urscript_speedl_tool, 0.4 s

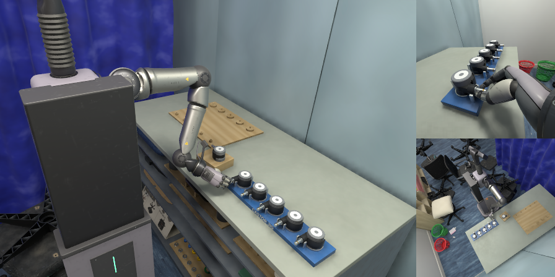R 109 715 910, 70 57 42, 51 0 -86, 0, tips 14 30 105, 13 49 106, 6 37 56, -9 35 50. Base. Camera 763, 2 51 86, 100 -4 0

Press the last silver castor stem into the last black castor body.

speedl(in_tool([-0.001, -0.001, -0.002, 0.00, 0.00, 0.00]), a=5)
rq_move(240)
set_thumb([-0.001, -0.022, 0.003])
set_index([-0.002, 0.021, 0.004])
set_middle([0.000, 0.000, 0.000])
set_ring([0.000, 0.000, -0.004])
set_base([0.000, 0.000, 0.000])
